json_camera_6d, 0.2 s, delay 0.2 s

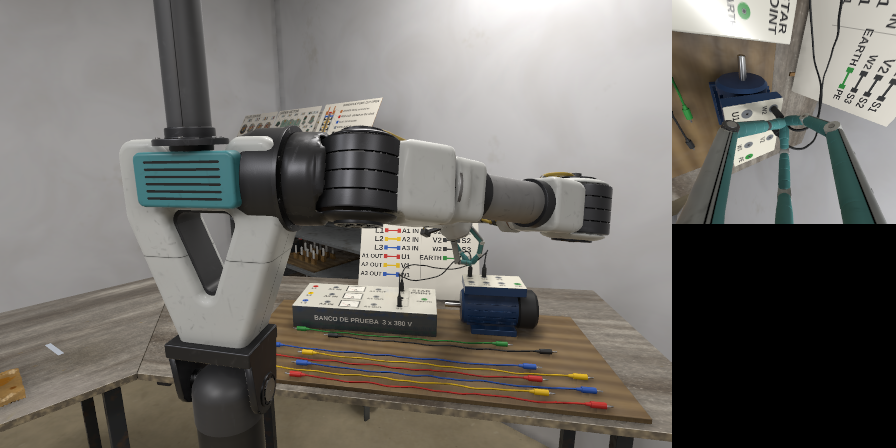R 391 110 1162, 44 66 61, 46 -75 47, 0, tips 0 -3 197, 6 3 201, -5 4 201. Base. Camera 1461, -3 -98 -21
{"arm": {"position": [0.391, 0.110, 1.162], "rotation": [-0.770, -0.073, 0.634, 0.461, -0.750, 0.474], "gripper": 0.000, "thumb": [0.000, -0.003, 0.197], "index": [0.006, 0.003, 0.201], "middle": [-0.005, 0.004, 0.201]}, "base": [0.000, 0.000, 0.000]}

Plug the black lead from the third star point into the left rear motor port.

{"arm": {"position": [0.386, 0.102, 1.154], "rotation": [-0.769, -0.072, 0.636, 0.462, -0.750, 0.474], "gripper": 0.018, "thumb": [0.000, -0.017, 0.199], "index": [0.014, 0.008, 0.199], "middle": [-0.016, 0.009, 0.199]}, "base": [0.000, 0.000, 0.000]}
